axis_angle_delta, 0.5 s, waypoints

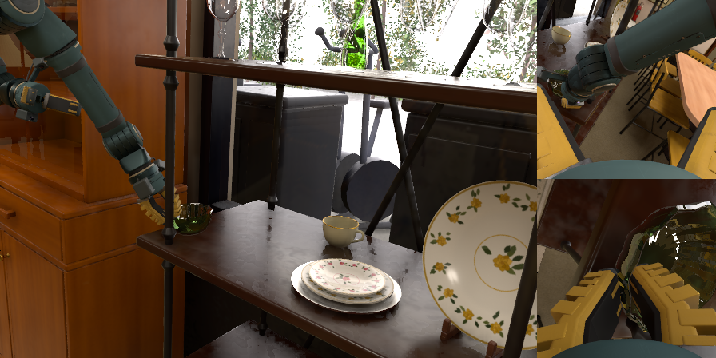R 652 -69 36, 40 -34 -85, 65 -55 53, 4. L 482 137 267, 40 -91 -7, -87 -40 29, 87. Camera 168 -971 412, 63 73 -26, 77 -64 7

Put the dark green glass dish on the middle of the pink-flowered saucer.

right position: -2.5 3.5 4.5; rotation: -0.23 -0.97 0.04 0.2; gripper: 0.0
left position: 0.0 0.0 0.0; gripper: 8.7
